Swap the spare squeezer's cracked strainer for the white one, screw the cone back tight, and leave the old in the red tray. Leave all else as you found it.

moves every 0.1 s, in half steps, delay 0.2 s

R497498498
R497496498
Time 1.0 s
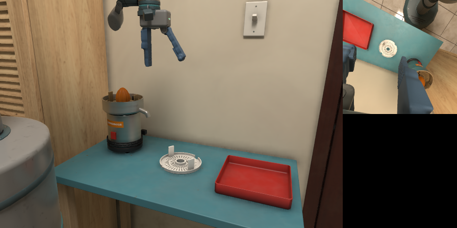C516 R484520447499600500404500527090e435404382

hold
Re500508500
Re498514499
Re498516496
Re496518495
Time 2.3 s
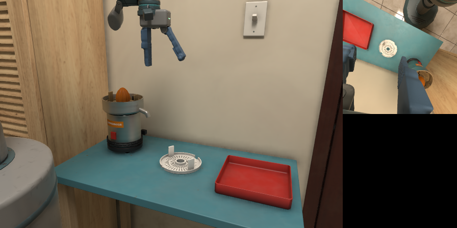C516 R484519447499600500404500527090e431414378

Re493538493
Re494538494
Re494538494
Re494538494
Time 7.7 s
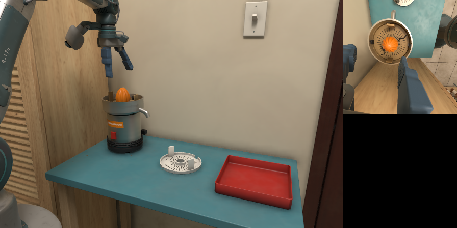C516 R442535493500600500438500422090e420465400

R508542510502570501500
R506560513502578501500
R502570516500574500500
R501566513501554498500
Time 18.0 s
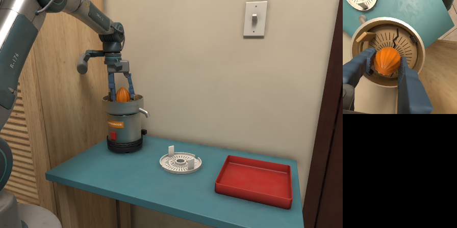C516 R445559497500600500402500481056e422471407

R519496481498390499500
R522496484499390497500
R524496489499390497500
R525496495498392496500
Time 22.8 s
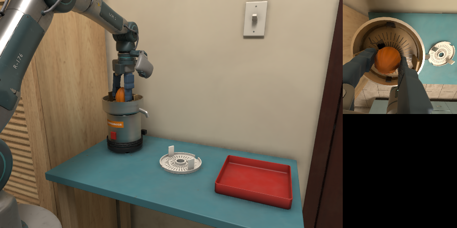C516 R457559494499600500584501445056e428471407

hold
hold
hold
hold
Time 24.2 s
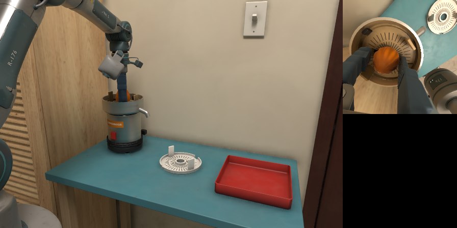C516 R452559491501600500507500400066e424468402

R474498514502608501500
R478498519502610501500
R485498524502610501500
R489498524502602501500
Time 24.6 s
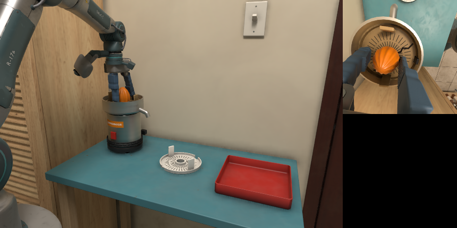C516 R446559493501600500433500426066e422468404

R496498514502564501500
R502498504502524501460
R506496499502502501460
R504496498500498500460
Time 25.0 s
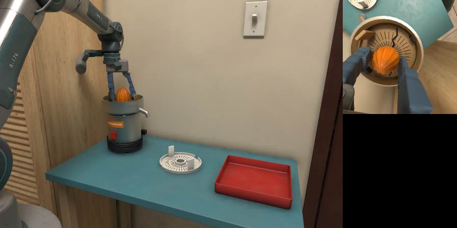C516 R444559498501600500401500487066e422471407

R501498498500498500460
R497498498500500500490
R497498498500500500490
R498498496500492500490
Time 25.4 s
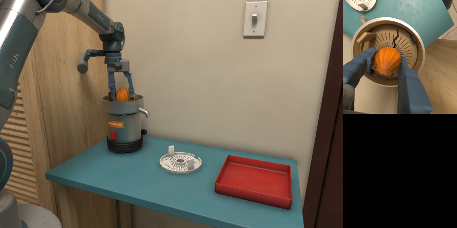C516 R445559498500600500401500487055e422471407

R501498487500454500500
R504498479500414500500
R511498476500394500500
R515498476498392499500
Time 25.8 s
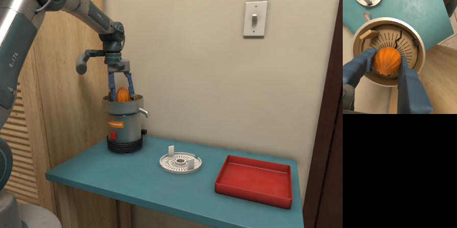C516 R445559496500600500410500456055e422469405

R519498481498390499500
R523498486499390497500
R524498492499392497500
R527498496498392496500
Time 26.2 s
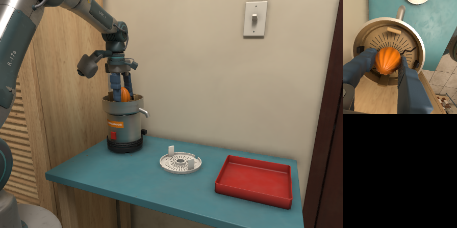C516 R449559492499600501461500408055e423468403

R525498502499390497500
R525498506500390496500
R523496512500392496500
R519496515500398496512
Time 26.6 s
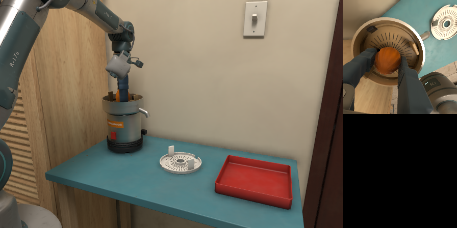C516 R454559492499600500540500408055e426469404

R511496509500436496500
R504498505502478497500
R498498499501498498500
hold
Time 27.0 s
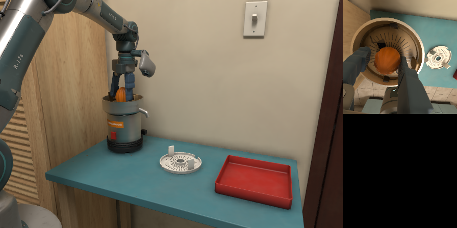C516 R457559495500600499584500446067e428471407

R502498497
R502498494500508500500
R494498487500546500500
R484496480500586500500
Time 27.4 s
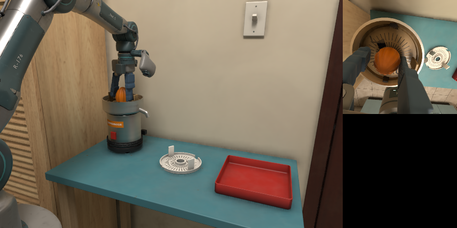C516 R458559495500600500584500445067e428471406

R475496479502606501500
R472498484502610501500
R469498492500610500500
R468498498499608502500
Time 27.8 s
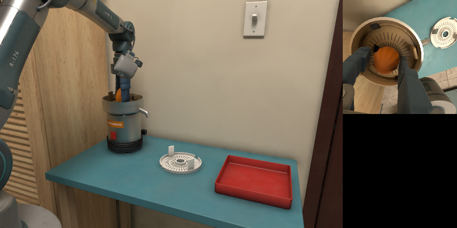C516 R454559491500600500536500407067e426469404

R469498504499608502500
R473496509502610501500
R476498515502610501500
R478498519502610501500
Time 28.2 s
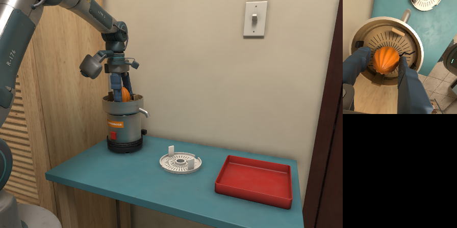C516 R448559491500600500458500409067e423468403

R483498522502610501500
R489496524502602501500
R497498515502564501500
R504498505502522501460
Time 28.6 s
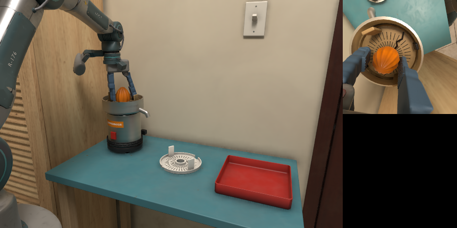C516 R444559496501600500405501468067e422469406

R504496498502502501460
R502496497500500500460
R499498497500500500490
R499498497500492500490
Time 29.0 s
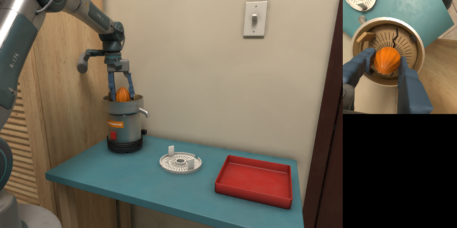C516 R444559498500600500401500487056e422471407

R501498487500454500490
R507498478500414500500
R511498476500394500500
R517498478498390499500
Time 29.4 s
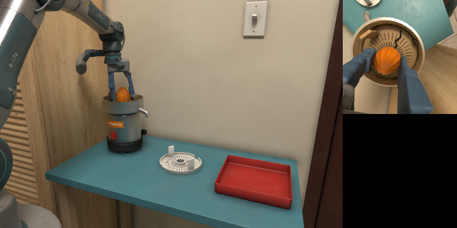C516 R445559496500600500406500465056e422470406

R521498482497390498500
R523498486498390496500
R524498492499392497500
R525498497499392497500
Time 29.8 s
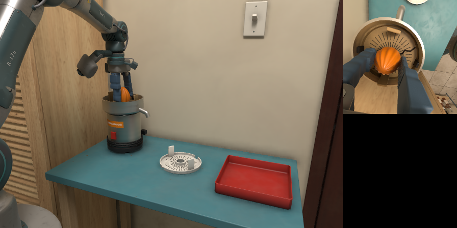C516 R449559492499600501461500408056e423468403

R527498503499390497500
R525496509499390497500
R522496514500392496500
R518496516500398496510
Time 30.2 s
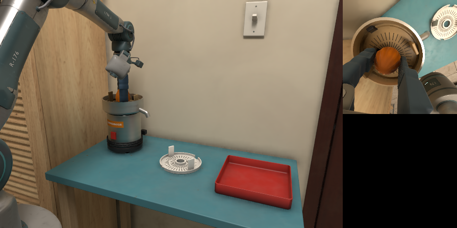C516 R455559492498600500549500413056e427470405

R510496511500436496500
R502498504502478497500
hold
R498496499
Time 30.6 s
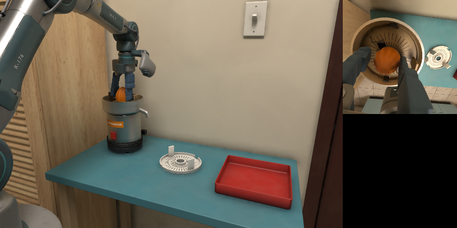C516 R457559495499600499584500446066e428472407

R501496498
R502496494500508500500
R494498487500544500500
R484498480500586500500
